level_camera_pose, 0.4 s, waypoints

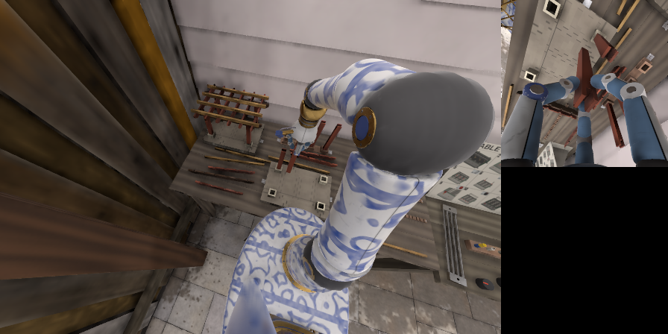R 183 554 393, 1 100 1, 29 -1 96, 19, tips 0 -16 147, 16 9 148, -16 9 147. Base. Camera 824, 0 87 49, 100 0 0
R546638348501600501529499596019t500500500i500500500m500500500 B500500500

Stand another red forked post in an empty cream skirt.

R526641324500600500529500596004t500505498i490495495m510496495
